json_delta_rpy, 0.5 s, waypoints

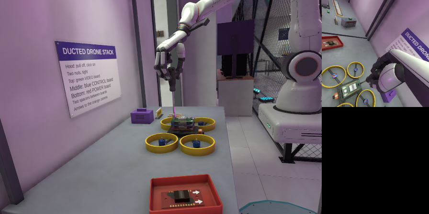R 569 69 1141, -1 1 -100, 76 65 0, 26, tips 21 43 176, 34 89 178, 8 92 177, -14 58 81, -31 59 74. Base. Camera 383 887 1215, 28 -93 -25, -96 -27 -8

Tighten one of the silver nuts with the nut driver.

{"arm": {"position": {"x": -0.9, "y": 1.1, "z": 2.2}, "rotation": {"roll": -0.4, "pitch": -0.4, "yaw": -27.1}, "grip": 0.08, "thumb": {"thumb_x": 1.1, "thumb_y": 16.4, "thumb_z": -4.9}, "index": {"index_x": -1.3, "index_y": -7.9, "index_z": -2.7}, "middle": {"middle_x": -0.2, "middle_y": -7.9, "middle_z": -2.8}, "ring": {"ring_x": 0.0, "ring_y": 2.0, "ring_z": -2.0}, "little": {"little_x": 0.4, "little_y": 0.3, "little_z": -1.2}}, "base": {"forward": 0.1, "left": -0.2, "turn_left": 0.0}}
